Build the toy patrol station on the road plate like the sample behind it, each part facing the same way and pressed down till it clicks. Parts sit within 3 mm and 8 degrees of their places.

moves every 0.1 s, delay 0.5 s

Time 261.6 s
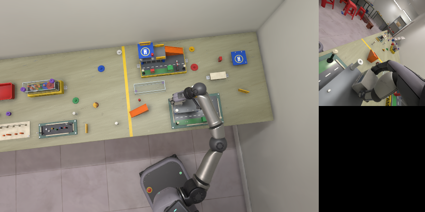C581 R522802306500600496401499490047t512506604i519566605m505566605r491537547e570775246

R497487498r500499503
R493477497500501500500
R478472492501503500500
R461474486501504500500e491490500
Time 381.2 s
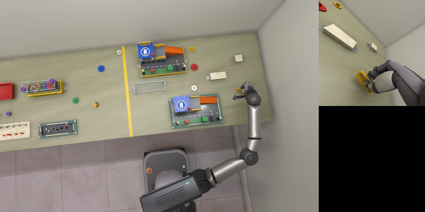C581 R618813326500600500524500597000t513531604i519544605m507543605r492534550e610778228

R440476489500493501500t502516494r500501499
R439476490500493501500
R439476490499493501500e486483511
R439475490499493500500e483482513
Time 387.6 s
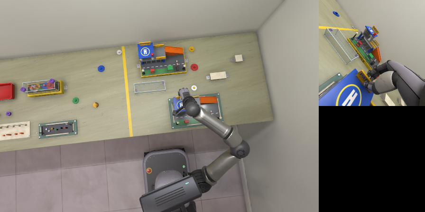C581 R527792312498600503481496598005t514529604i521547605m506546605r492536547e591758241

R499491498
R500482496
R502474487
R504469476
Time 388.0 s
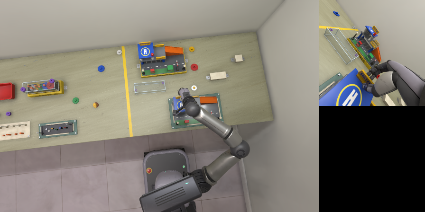C581 R527792312498600503481496598017t513525604i520554606m506554605r492535552e591758241

R506469467
R506471464t500496500i500504500m500504500e513497483
R506477468t500487500i500512500m500513500
R504483475t500479500i500520500m500520500
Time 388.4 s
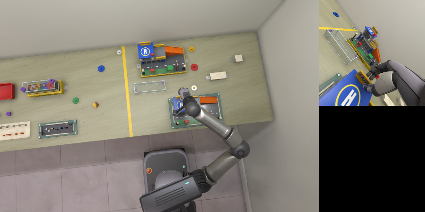C581 R527789312498600504481496598017t513525604i520554605m506554605r492534555e591757241

R502490485t500474500i500525500m499525500
R500495493t500475499i500522500m499524500
hold
Ri500508498
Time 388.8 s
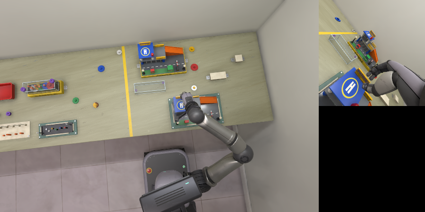C581 R529777300498600504481496598020t513523605i520556605m506556605r492534555e595755234

Ri500503499
hold
hold
hold
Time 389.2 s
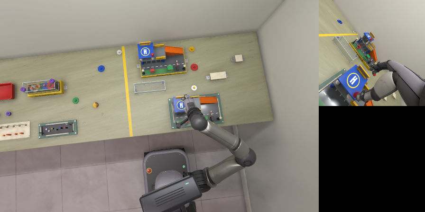C581 R530774295498600504481496598077t513495604i520584605m505585606r492534555e596754232

R498500500
hold
hold
hold
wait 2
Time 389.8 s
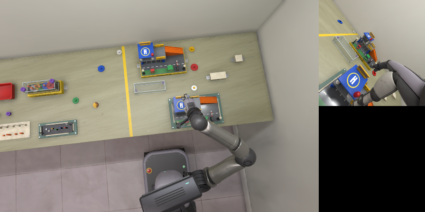C581 R530774295498600504481496598080t513490603i520589604m505589606r492534555e596754232

hold
hold
hold
hold
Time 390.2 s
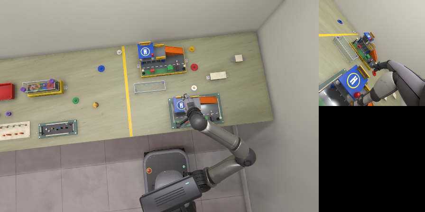C581 R530774295498600504481496598080t513490603i520589604m505589606r492534555e596754232

hold
hold
hold
hold
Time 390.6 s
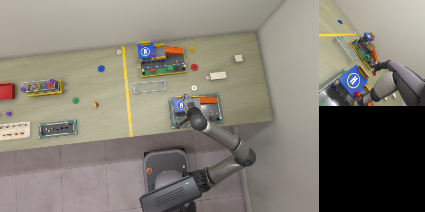C581 R530774295498600504481496598080t513490603i520589604m505589606r492534555e596754232

hold
hold
hold
hold
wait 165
done
